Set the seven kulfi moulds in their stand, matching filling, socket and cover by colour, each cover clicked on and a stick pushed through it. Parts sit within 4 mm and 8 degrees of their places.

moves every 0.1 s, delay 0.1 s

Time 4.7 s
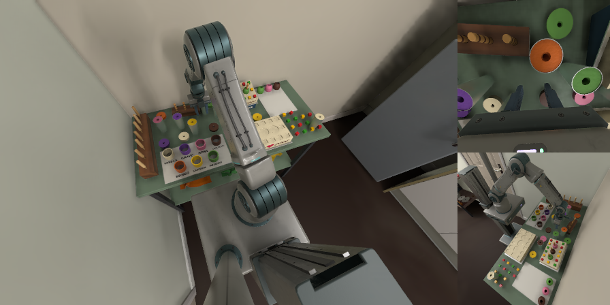C561 R462665405500600500594500533042e488549344

hold
hold
R500492500
R500484501500500500530
R500477504500497500500
R501476508499493499500
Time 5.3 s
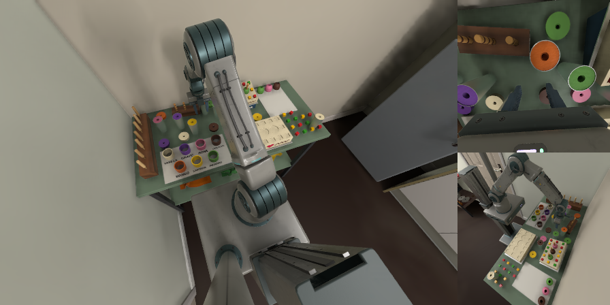C561 R462661406500600500594500533066e489548342

R501481518499489500500
R501489527500486500500
R502495532500484500500
R501497531500484500500
R501498524500488500500
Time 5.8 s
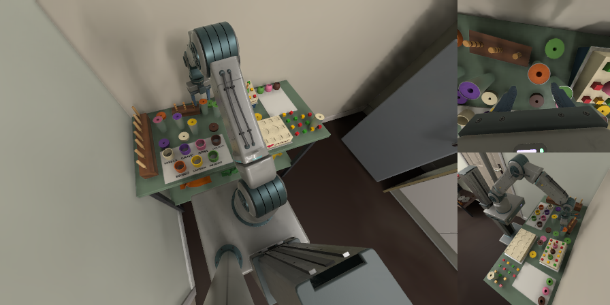C561 R463653417500600500584500554072e492550346

R499499515500492500500
R499500507
hold
hold
hold
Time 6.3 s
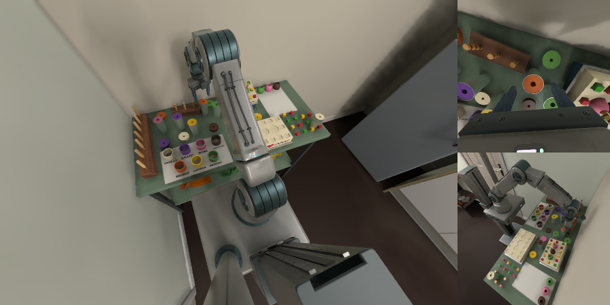C561 R462653423500600500578500562072e493555351

hold
R500509500
R500518500
R499524500
R499524500
R500519499
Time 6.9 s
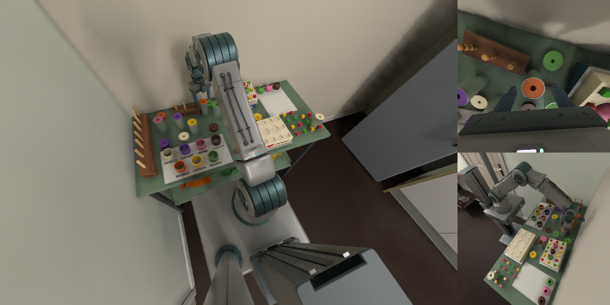C561 R462659423500600500578500562072e492558352

R500512500
hold
R500502500
hold
R501500500500499500470
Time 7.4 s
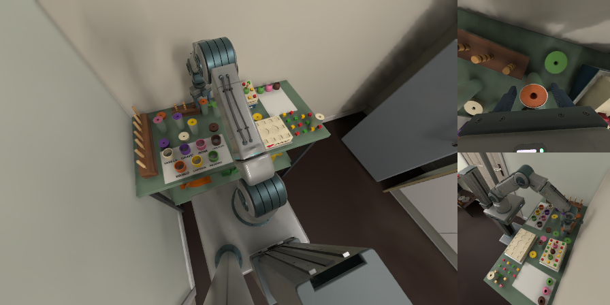C561 R462665423500600500578500562072e492561354

hold
R500500500
hold
hold
hold
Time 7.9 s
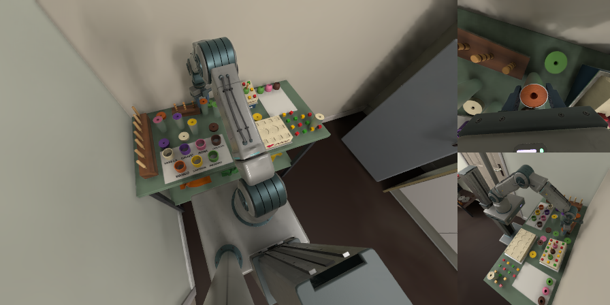C561 R462665423500600500578500563050e492561354

R500500500500500500490
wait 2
R500490499
R500478499
R499462496
R498451491
R495448482
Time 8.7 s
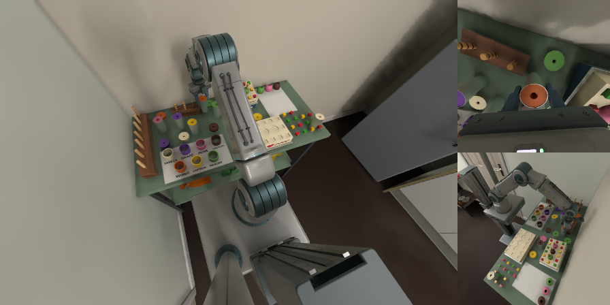C561 R462657422500600500578500563050e492556351

R492452473
R489462464
R487470457
R486479452
R486486450
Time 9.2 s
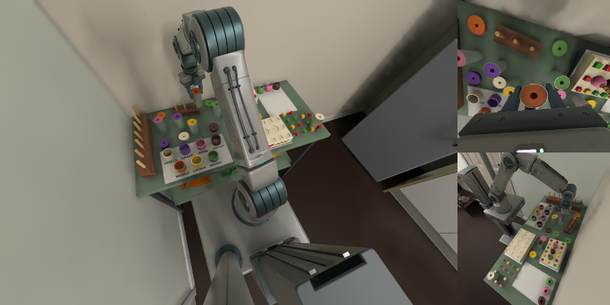C561 R458635407500600500578500563050e494539336

R485492449
R484495448
R484496448
R486496448500501501500
R486496448
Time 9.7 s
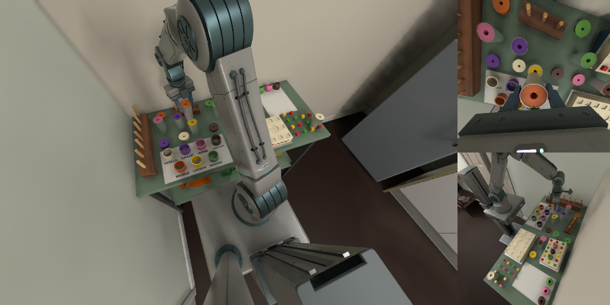C561 R449631380500600500578500563050e495528319

R485497448500500500500
R484501449
R485506449
R486513451
R487521455
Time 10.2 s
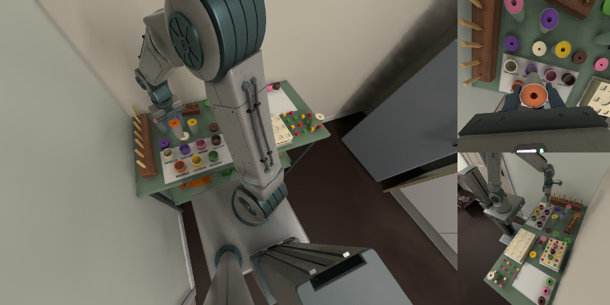C561 R442632352500600500578500563050e496522305

R490531466
R493536477
R497530488
R499520495
R501509499
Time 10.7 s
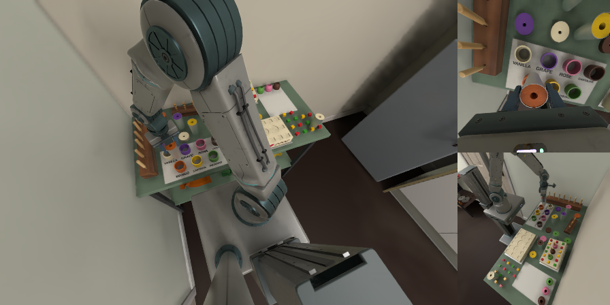C561 R437648336500600500578500563050e489525305

hold
R500498500
hold
hold
hold
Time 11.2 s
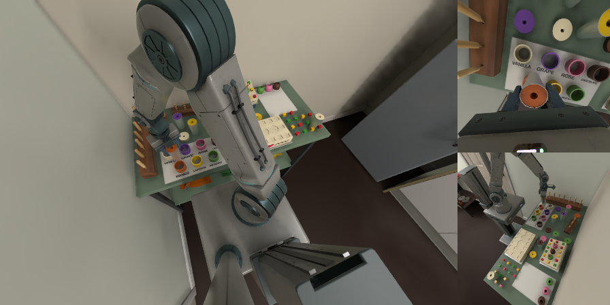C561 R437650336500600500578500563050e487526306

R502501493
R504503485
R505507480
R505512480
R504520487
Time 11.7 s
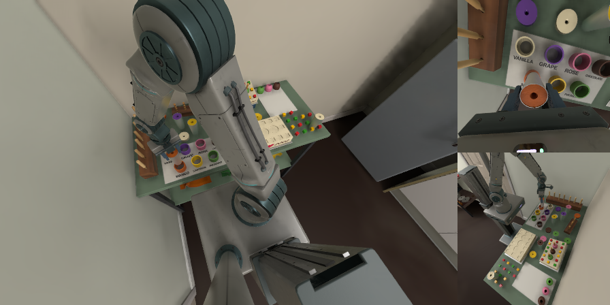C561 R438653330500600500578500563050e487525304

R501525495
R500523500
R500516500
R501507500
hold
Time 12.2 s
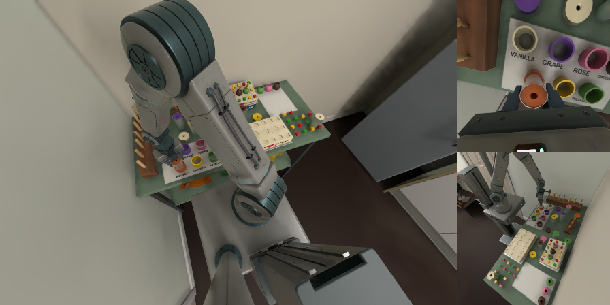C561 R439663327500600500578500563050e480530307

hold
R500502500500500500515
R501502500
hold
hold
R500494500
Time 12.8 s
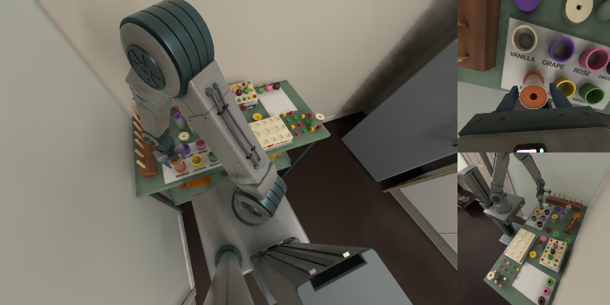C561 R439664328500600500578500563065e480530307

R500486500
R500474503500500500508
R502462507
R504461519
R507472534
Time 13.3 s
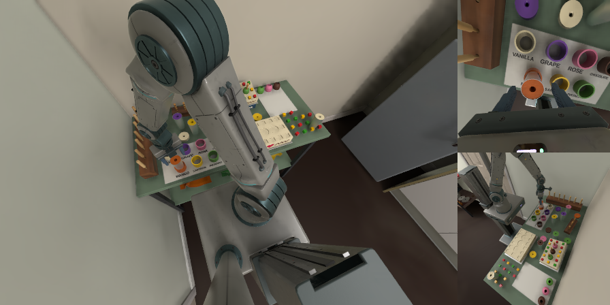C561 R439654329500600500578500563073e487525304

R509486545
R511497550
R512504551
R511508551
R510510550
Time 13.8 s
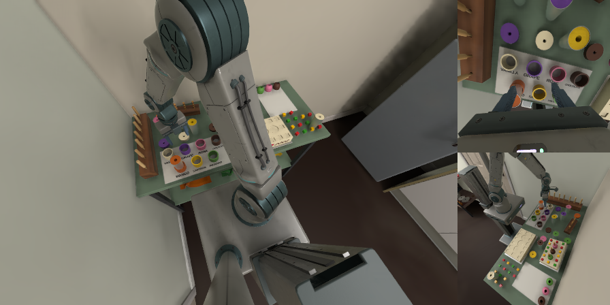C561 R444646352500600500578500563073e491526311

R510510549
R510510548
R510510545
R508508537
R505505525
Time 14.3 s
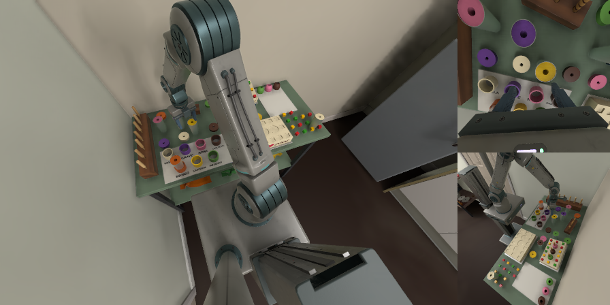C561 R449652377500600500578500563073e490534326

R503503514
hold
hold
hold
hold
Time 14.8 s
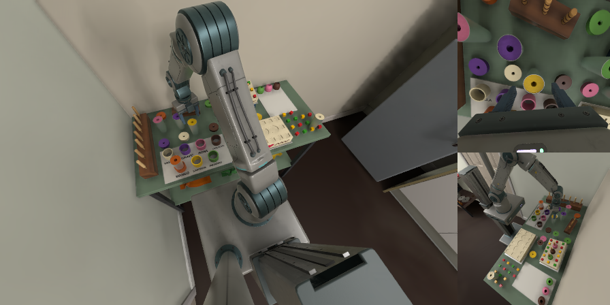C561 R451653384500600500578500563073e490537331

hold
R500508500
R500517500
R500523500
R500523500
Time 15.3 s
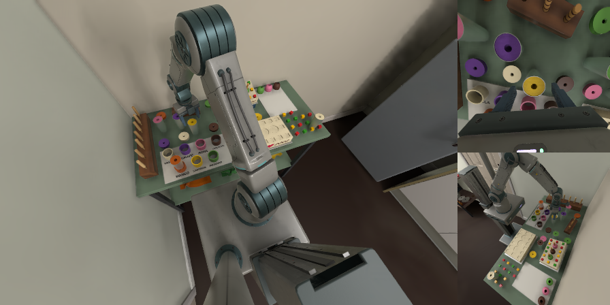C561 R451658384500600500578500563073e489539332

R501518500
R501511500
R500505500
R500502500
hold
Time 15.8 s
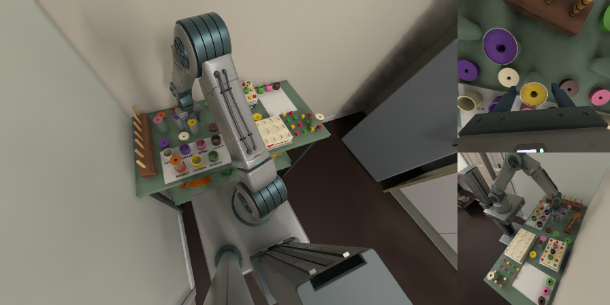C561 R451665385500600500578500563073e487542336

R500500500500500500470
hold
hold
hold
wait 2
R500491500500499500490
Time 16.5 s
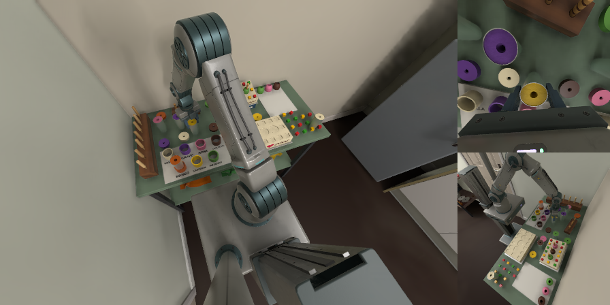C561 R451665385500600500578500563050e487543336

R501481497
R502470487500497500500
R504465474500496500500
R505472461500495500500
R506483452500494500500
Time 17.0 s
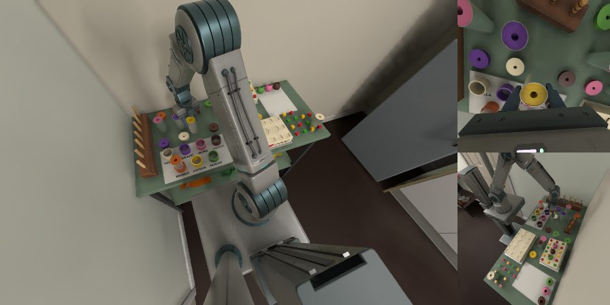C561 R452653377500600500575500566050e491535328

R507492449499494500500
R508496449499495500500
R507498451500495500500
R506498456500495500500
R504498468
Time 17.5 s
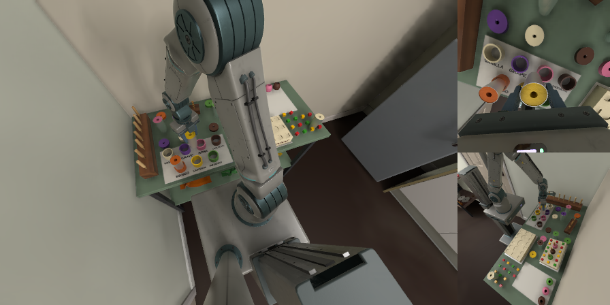C561 R455650351500600500568500574050e497525313

R503499480499498500500
R502499491
hold
hold
hold
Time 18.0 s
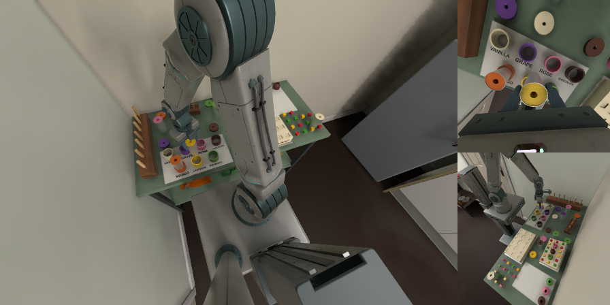C561 R456649343500600500566501575050e499522307

hold
R502501492
R505504484
R507509479
R507514480
R504522487
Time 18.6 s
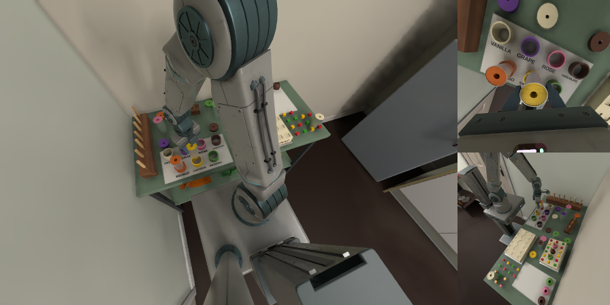C561 R458651338499600500566500575050e499522306

R501526495
R500523500
R500515501
R501507500
R500499500
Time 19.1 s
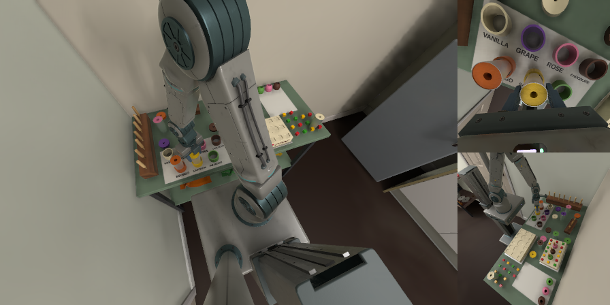C561 R459663335500600500566501575050e492526311

hold
hold
hold
hold
R501499500500500500514
R501500500
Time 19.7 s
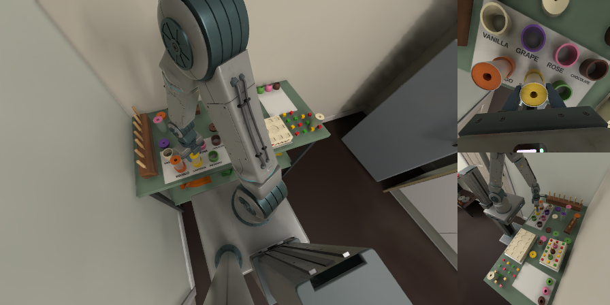C561 R459663335500600500566501575050e492526311

R500500500
hold
hold
R500493500
R500483500500500500508
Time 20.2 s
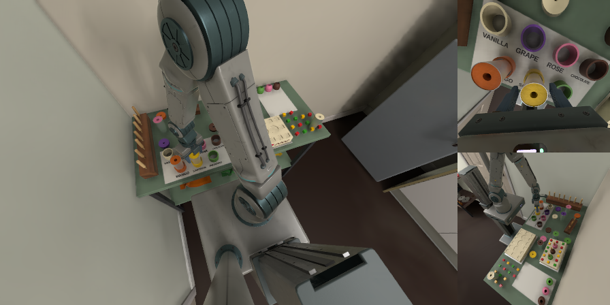C561 R459663335500600500566501575064e492526311

R501475503500504500500
R503472509500509500500
R505477518501514500500
R507485526501517500500
R509492531501519500500
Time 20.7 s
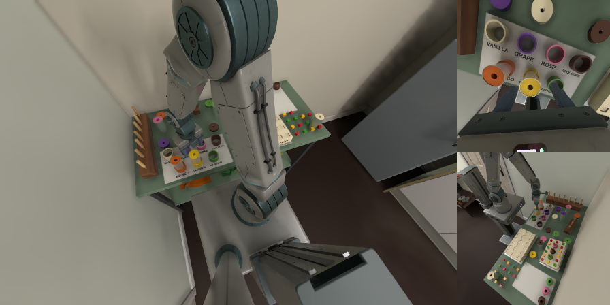C561 R460651339500600500574500567072e499521305

R509496532501520500500
R509498533501519500500
R509500533501519499500
R509501533501519499500
R509501532501519500500
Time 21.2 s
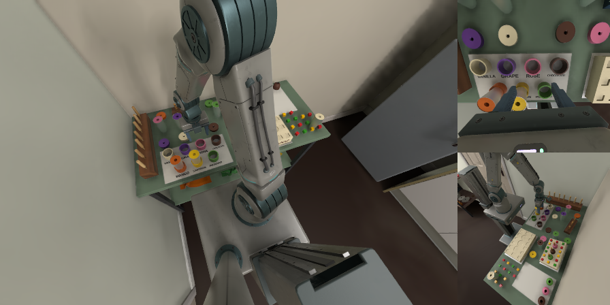C561 R465649356500600502593499537072e499523310

R510501532501519500500
R510502533501519500500
R509502533502519500500
R509502532502519500500
R509502532501519500500
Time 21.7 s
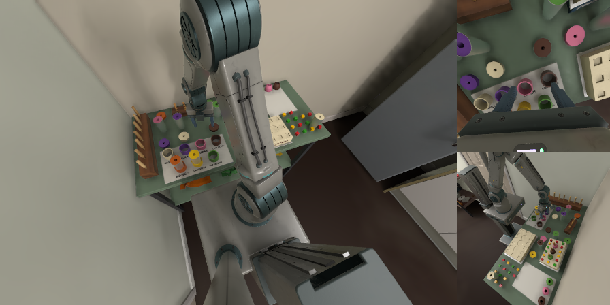C561 R470650373501600503600499502072e497527318

R509503533501519500500
R509503533501519500500
R509502532501519500500
R509502532501519500500
R510502533502519500500
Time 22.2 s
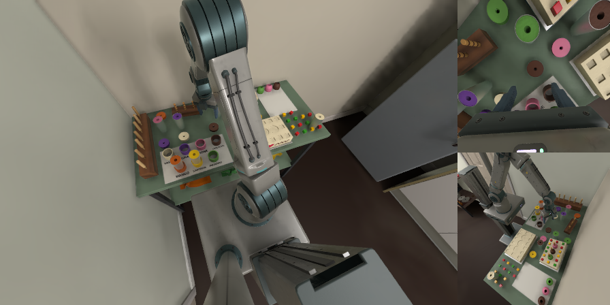C561 R474651390502600504595499468072e494533327

R510502533502519499500
R509502532501519499500
R508502532501519500500
R509502532501519500500
R509502528501517500500
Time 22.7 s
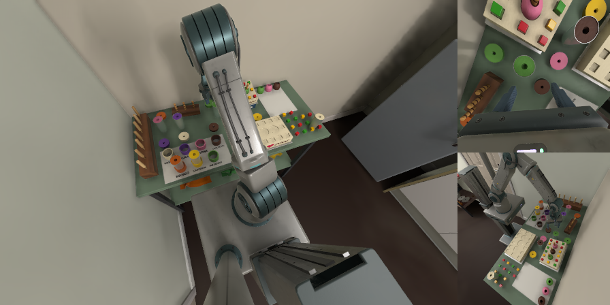C561 R479652407505600504577499437072e491541336

R507502522501513500500
R504501514501508500500
hold
hold
hold
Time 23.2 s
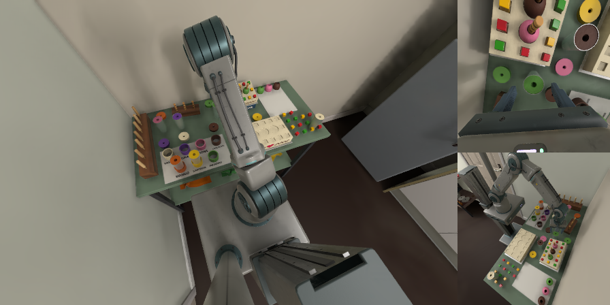C561 R482653417506600504563500422072e489547342

hold
R500509500
R500518501
R501524501
R501523501
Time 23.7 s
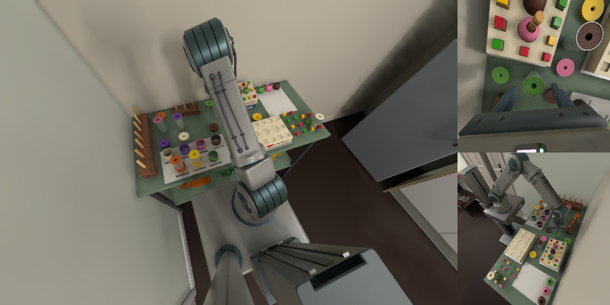C561 R482657417506600504563500422072e489548343

R501518500
R500512500
R500505500
R500502500
hold
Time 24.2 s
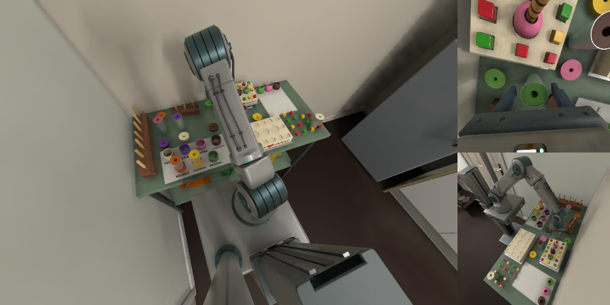C561 R482665418505600504563500422072e488552346

R501500500500500500471
hold
hold
hold
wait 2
R500490500500501500490
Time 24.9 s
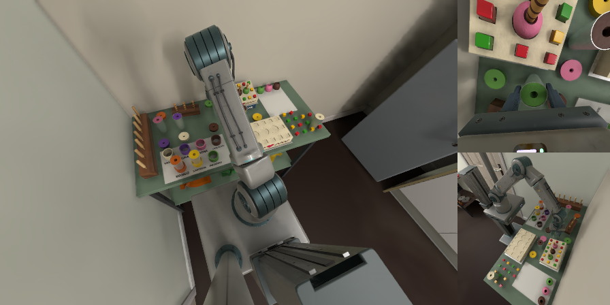C561 R483665418505600504563500422050e488552346

R500479496500502500500
R501470483501504500500
R501467467501506500500
R501474455500507500500
R502483449500507500500
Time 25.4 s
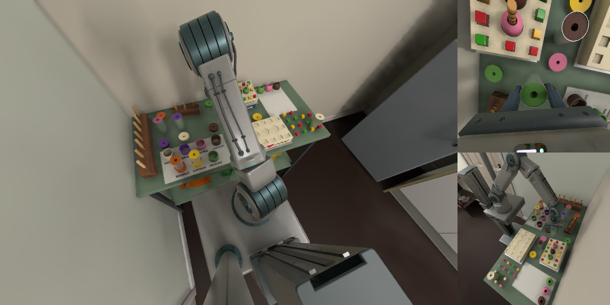C561 R483653408506600505557501418050e489544338

R503491446499507500500
R503493445499508500500
R503496445500508500500
R503498445500507500500
R503498445499507500500
